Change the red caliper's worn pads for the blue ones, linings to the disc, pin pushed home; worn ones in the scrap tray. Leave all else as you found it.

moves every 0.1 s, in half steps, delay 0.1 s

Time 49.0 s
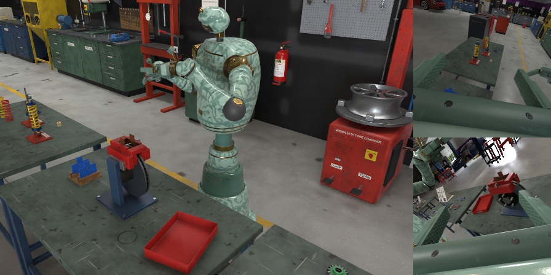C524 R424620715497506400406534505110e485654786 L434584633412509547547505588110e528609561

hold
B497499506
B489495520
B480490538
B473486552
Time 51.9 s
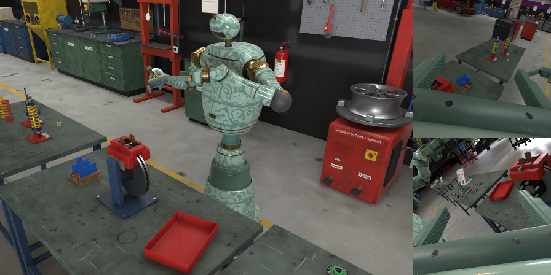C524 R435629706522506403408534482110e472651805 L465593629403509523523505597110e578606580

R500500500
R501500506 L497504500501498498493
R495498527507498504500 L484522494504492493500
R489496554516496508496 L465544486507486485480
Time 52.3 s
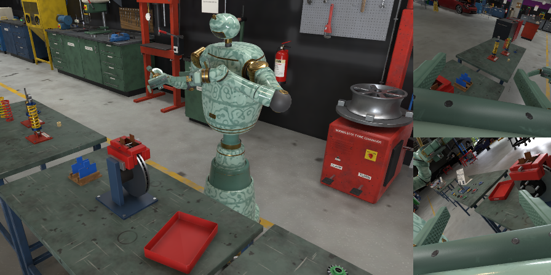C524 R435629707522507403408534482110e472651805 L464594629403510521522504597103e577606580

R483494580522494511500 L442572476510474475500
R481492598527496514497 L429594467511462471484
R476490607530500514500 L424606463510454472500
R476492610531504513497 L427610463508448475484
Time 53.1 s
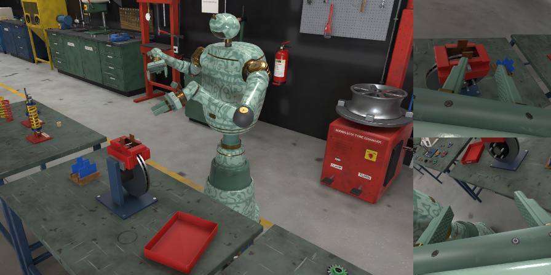C524 R425626751510549413403522502097e479631822 L436636615415539464459495591045e541628590

R474498629519546508500 L460588472489450501500
R477498631516552508497 L471574479489460504500
R480500634515556507500 L480554483493472505500
R482500635512560507497 L488536490496482505500
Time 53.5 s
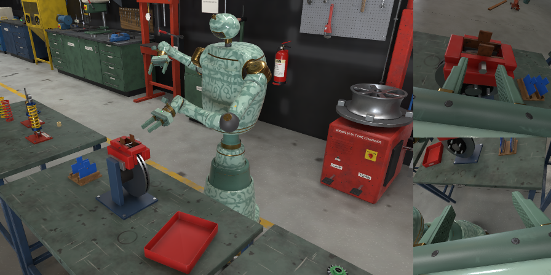C524 R419625779477559423409514538091e493628825 L428654610432535435431500572045e527641606

R485502638509566508500 L494520495497490503500
R489504639508568506500
R495504641507566504500 L501500498
R499504642506566502500e533514486
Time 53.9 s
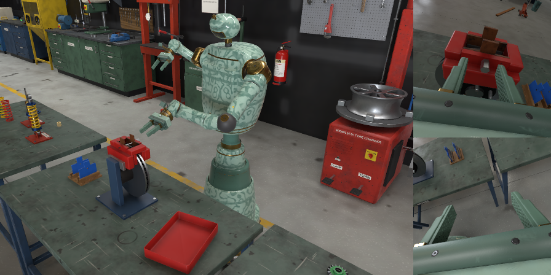C524 R417626809442562447436507577088e507629823 L427657609436532430426500568045e524643611

R502506645506568502500
R508506644506568499497
R512506640504566498500
R515506629504562498500
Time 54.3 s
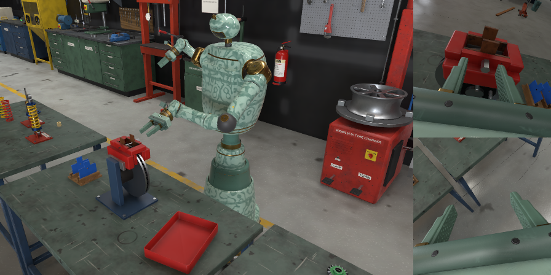C524 R418627840425563483480503598085e513630821 L427658608436533430426500568045e524643610

R516504609504552498500
R514504590504542498500e497502500
R512502567503530500500
R508502543503522500500
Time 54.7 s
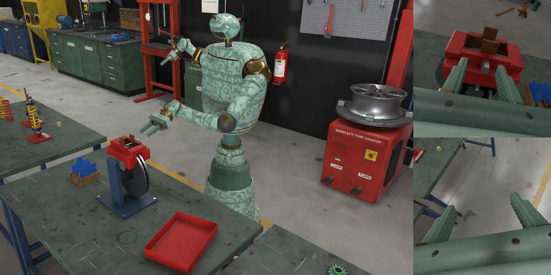C524 R421628861424564511515501599085e514630821 L427658608436533430426500568045e524643610

R505502522
hold
R500500503
hold
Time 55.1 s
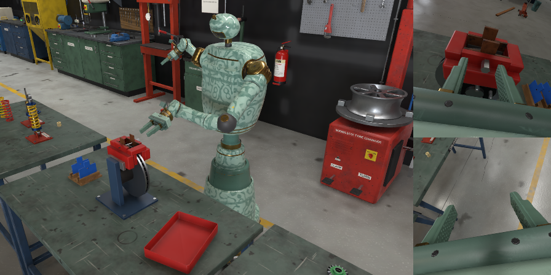C524 R422628866425564517522500598085e513630821 L427658608436532430426500568045e524643610

L498500499500500500496
L489510494
L479520488500500500492
L472526484
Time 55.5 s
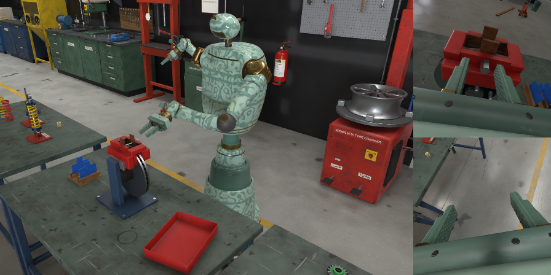C524 R422628866425564517522500598085e513630821 L425659607436532430426500568035e524643611

L472526484501500498497
L476522485
L482516488500500500500
L491508495
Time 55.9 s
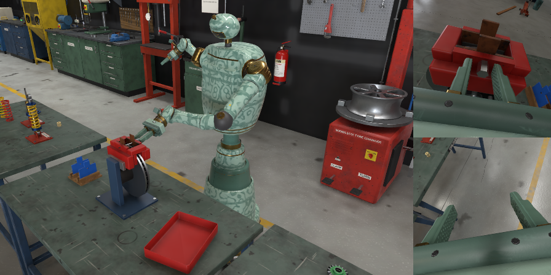C524 R422628866425564517522500598085e513630821 L419664604437533430426500567032e520641612

hold
L500500500
L501500498500500500468
hold
hold
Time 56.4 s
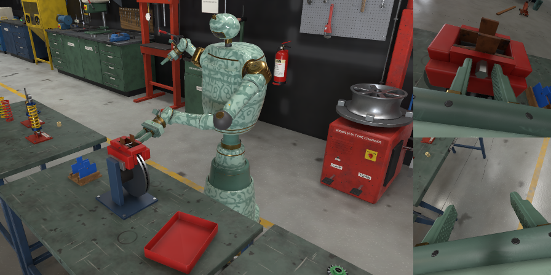C524 R422628866425564517522500598085e513630821 L418665604436533430426500567028e519641613

hold
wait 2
L517500520
L535500539
L548500552
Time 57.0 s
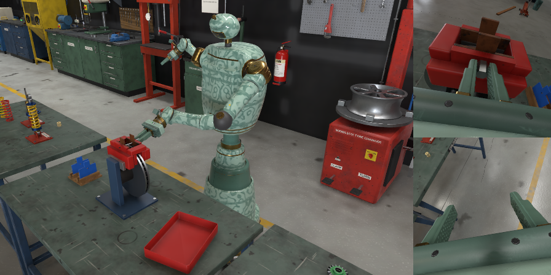C524 R421628866425564517522500598085e513630821 L420665605436533430426500567018e520642613

L555500559
L557500560e524532518
L554496560
L546478551500504500500
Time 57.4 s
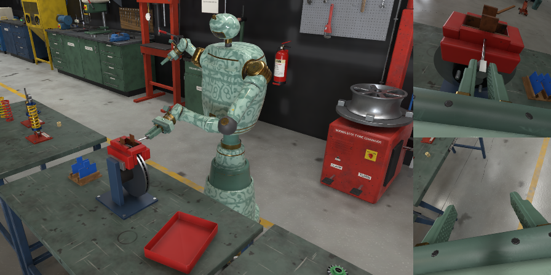C524 R422628866425564517522500598085e513630821 L431665617436533430426500568018e526649615

L533454535500508500500
L514428511500512500500
L495408491500518500500
L487398481499520502500
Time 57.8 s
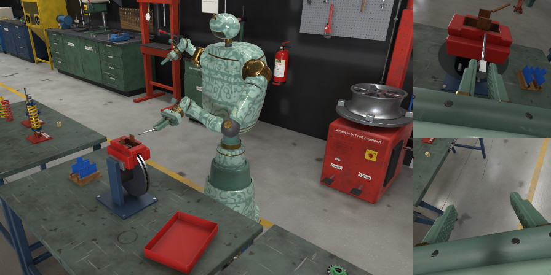C524 R422628866425564517522500598085e513630821 L438656625432533434430500572018e530652615

L487402481499518502500
L488410483500518500500e490450458
L490422487500516500500e491452464
L493440489499512502500
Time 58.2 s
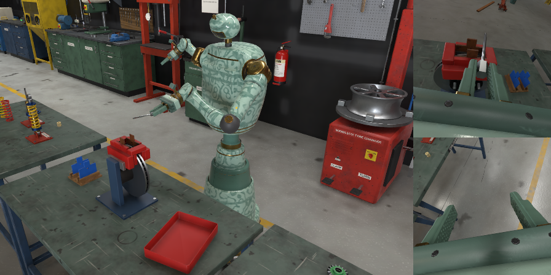C524 R422628866425564517522500598085e513630821 L435635621424533445441500581018e528642606

L495460493499508502500
L498480496
hold
hold
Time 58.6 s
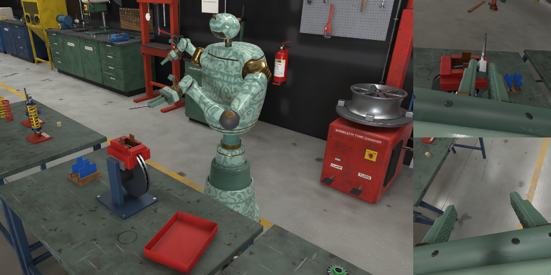C524 R422628866425564517522500598085e513630821 L434626619420533449447500585018e527636602

hold
B501501502
B504506508
B508512517
B512518526
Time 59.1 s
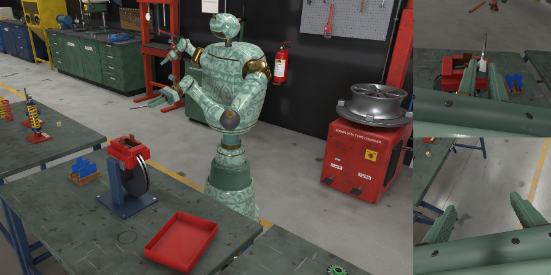C524 R420628864425564516521500598085e512630819 L435626618421532448446501584018e528636601

B516524535
B519530543
B522535551
B524540557
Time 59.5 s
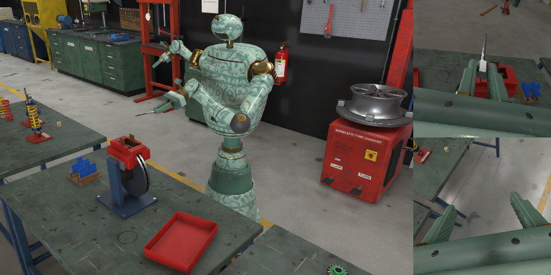C524 R406628839424564508511500599085e502630804 L446626595426532441437501578018e541636588

B527544563
B529548568
B531552573
B532553575
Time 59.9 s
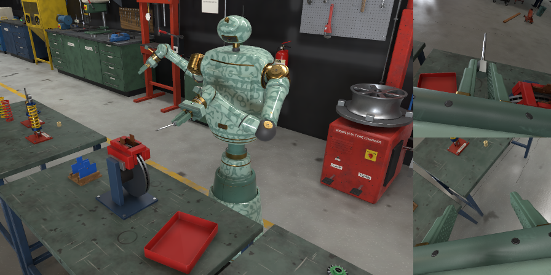C524 R388628789424564493492500600085e489630773 L473626558439532428424500565018e567636569

B533555578
B532555578
B533556579
B532555577
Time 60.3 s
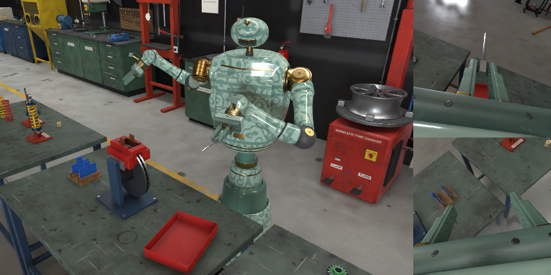C524 R378628724428565476468500595085e480630732 L515626519458533416411500545018e604636552

B531553574
B531551573
R503498503 B529547568
B527544562
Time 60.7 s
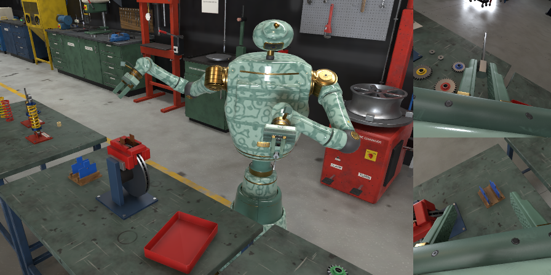C524 R385628660435564460448500585085e481630692 L565626492478533408403500523018e644636544

B525540557
B521535550
B518529541
B515523533
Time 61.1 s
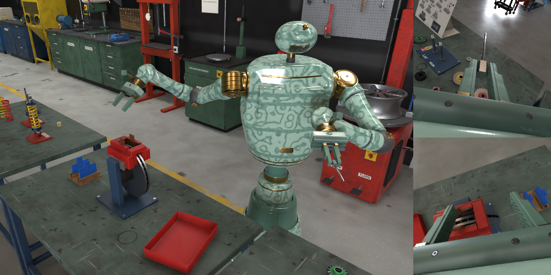C524 R399628613443564449433500575085e489630661 L607626479494533406400500506018e674636545

B512517525
B508511517
B503505508
hold
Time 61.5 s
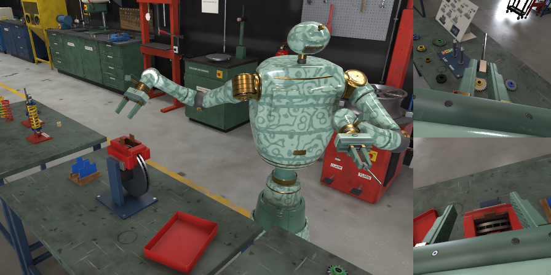C524 R409628592447564445428500569085e494630648 L626626476502533405400500498018e688636547

hold
hold
hold
hold
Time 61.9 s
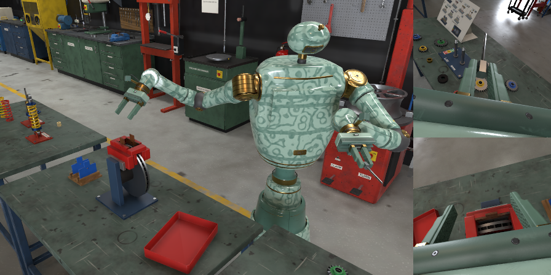C524 R408628592447564444427500569085e494630648 L626626476503532405400500497018e689636547

hold
hold
hold
hold
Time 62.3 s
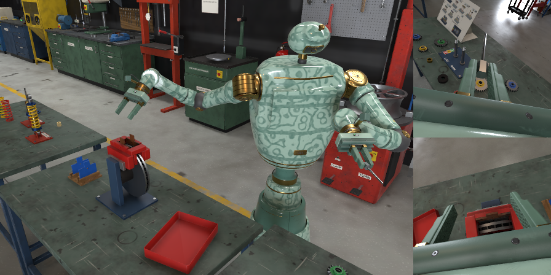C524 R408628592447564444427500569085e494630648 L626626476503532405400500497018e689636547

R498512499495500503500
R497530497489500507500
R497552497493498505500
R500568497502496501500
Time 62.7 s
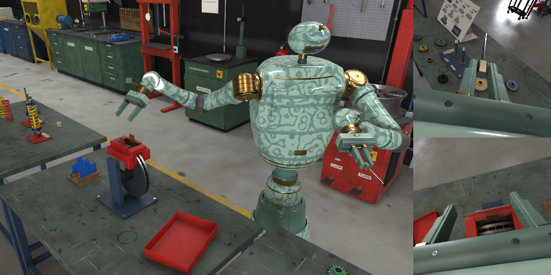C524 R408631592446561442427501569085e496634646 L626626476503532405400500497018e689636547

R500568500504498498500
R502558501505500497500
R503544503505500497500e506516492
R502530501503500497500
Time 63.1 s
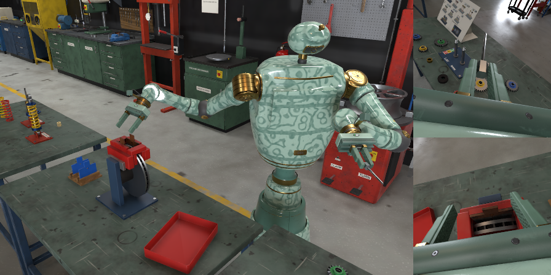C524 R408645591447562442426500568085e500640645 L626626476503532405400500497018e689636547

R500514500501500498500
hold
hold
hold
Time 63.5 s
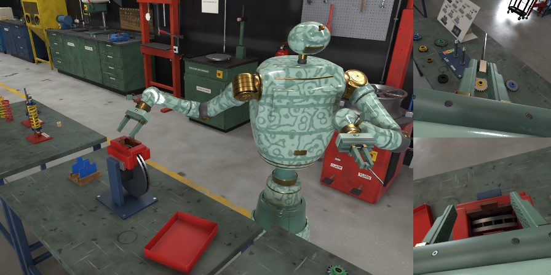C524 R408650591448564443426500567085e500641644 L626626476503532405400500497018e689636547

hold
R494512498501500498486
R487526497501500498470
R484532494501502498500
R482532493501502498491
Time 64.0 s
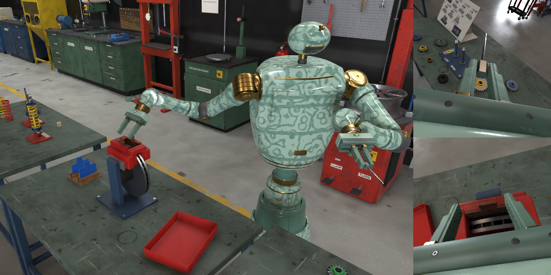C524 R407652591449565444426500567055e499642643 L626626476503532405400500497018e689636547

R485528496
R490520497
R494510498
hold
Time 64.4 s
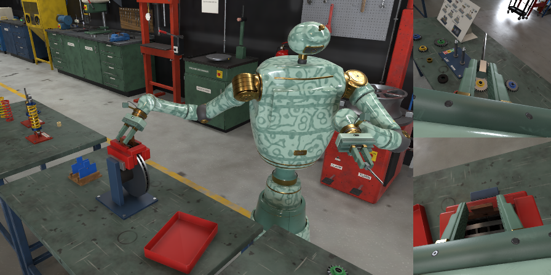C524 R404659590449565444427500568046e498643640 L626626476503532405400500497018e689636547

R502500501
R502500501501500498460
R500500500501500498460
R500498500500500500460
